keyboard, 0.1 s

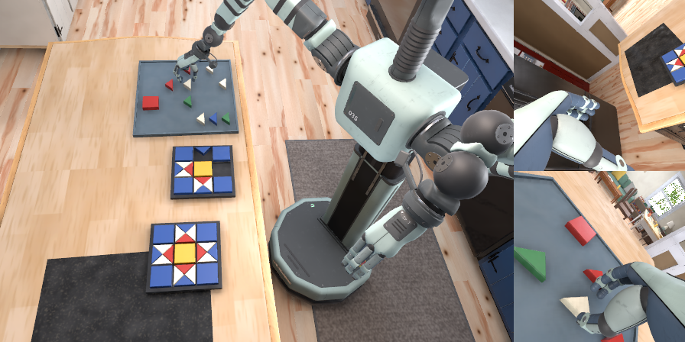R -181 974 1067, -1 100 -1, -100 -1 -10, 31, tips 13 18 105, 20 61 105, 5 61 105, -8 34 55. L 245 606 257, 0 100 0, 82 0 57, 81, tips 13 10 103, 18 -89 104, 3 -89 105, -11 -90 102. Base. Camera 1021, 7 82 56, 100 -8 0

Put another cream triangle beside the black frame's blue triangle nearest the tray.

R> f2
